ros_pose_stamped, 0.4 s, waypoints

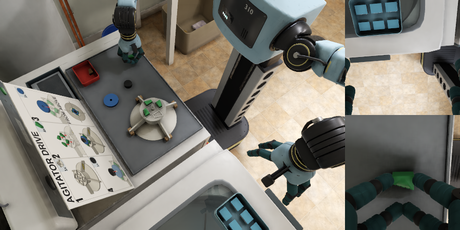R 425 -215 38, 1 0 -100, -100 0 -1, 18, tips 19 -16 131, 19 18 131, -19 6 127, -19 -6 127. L 349 450 300, 0 0 -100, 0 -100 0, 112, tips 19 66 131, 19 -66 131, -19 -66 131, -19 66 131. Base. Camera 648 421 882, -25 -35 -90, -86 51 4
right_pose: {position: {x: 0.4254, y: -0.2149, z: 0.0384}, orientation: {x: -0.708, y: 0.706, z: -0.001, w: 0.003}}
right_gripper: {position: 0.0183}
right_thumb: {thumb_x: 0.0187, thumb_y: -0.0163, thumb_z: 0.1306}
right_index: {index_x: 0.0186, index_y: 0.0182, index_z: 0.1308}
right_middle: {middle_x: -0.0186, middle_y: 0.0060, middle_z: 0.1271}
right_ring: {ring_x: -0.0186, ring_y: -0.0058, ring_z: 0.1273}
left_pose: {position: {x: 0.3495, y: 0.4500, z: 0.2998}, orientation: {x: 1.000, y: 0.000, z: -0.001, w: 0.001}}
left_gripper: {position: 0.1117}
left_thumb: {thumb_x: 0.0186, thumb_y: 0.0661, thumb_z: 0.1310}
left_index: {index_x: 0.0186, index_y: -0.0661, index_z: 0.1310}
left_middle: {middle_x: -0.0186, middle_y: -0.0661, middle_z: 0.1310}
left_ring: {ring_x: -0.0186, ring_y: 0.0661, ring_z: 0.1310}
base: {forward: 0.0000, left: 0.0000, turn_left: 0.000}

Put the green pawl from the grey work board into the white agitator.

right_pose: {position: {x: 0.4246, y: -0.2154, z: 0.0510}, orientation: {x: -0.708, y: 0.706, z: -0.001, w: 0.002}}
right_gripper: {position: 0.0037}
right_thumb: {thumb_x: 0.0187, thumb_y: -0.0037, thumb_z: 0.1264}
right_index: {index_x: 0.0186, index_y: -0.0019, index_z: 0.1234}
right_middle: {middle_x: -0.0186, middle_y: -0.0011, middle_z: 0.1232}
right_ring: {ring_x: -0.0186, ring_y: 0.0019, ring_z: 0.1240}
left_pose: {position: {x: 0.3495, y: 0.4500, z: 0.2998}, orientation: {x: 1.000, y: 0.000, z: -0.001, w: 0.000}}
base: {forward: 0.0000, left: 0.0001, turn_left: 0.000}
